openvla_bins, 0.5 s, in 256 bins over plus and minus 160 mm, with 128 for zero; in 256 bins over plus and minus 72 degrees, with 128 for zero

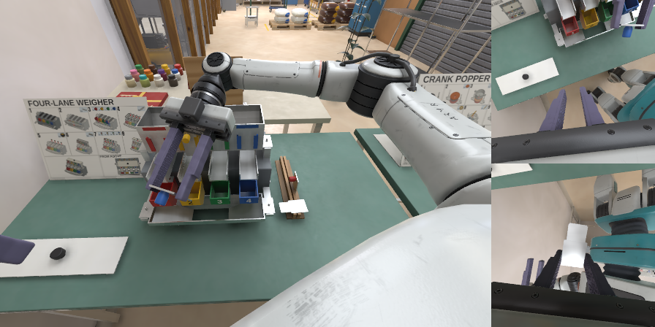R -132 43 322, -30 91 -29, 95 24 -20, 46. L -293 102 226, 5 57 82, 98 10 -14, 30. Base. Head -27 46. Camera 1362, 0 -69 -72

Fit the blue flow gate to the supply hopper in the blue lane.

81 135 115 114 139 146 80 178 90 143 137 152 152 59 128 128 128 128 128
